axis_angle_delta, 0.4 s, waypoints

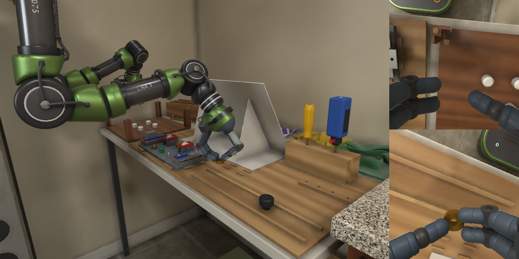R 409 -316 83, 1 -2 -100, -46 89 -2, 10, tips 0 -14 129, 12 13 131, -12 14 131. L 426 282 159, 0 -1 -100, 0 100 -1, 28, tips 0 23 129, 12 -22 131, -12 -22 130. Base. Camera -18 -831 366, 54 80 -28, 82 -57 -5

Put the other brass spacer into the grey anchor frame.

right position: -1.5 18.2 0.0; rotation: 0.02 0.02 1.00 23.5; gripper: 0.0; thumb: 0.0 0.7 -0.4; index: 0.0 -0.5 -0.3; middle: 0.0 -0.6 -0.3
left position: 0.0 0.0 0.0; gripper: 2.8; thumb: 0.0 0.0 0.0; index: 0.0 0.0 0.0; middle: 0.0 0.0 0.0
base: 0.0 0.0 0.0
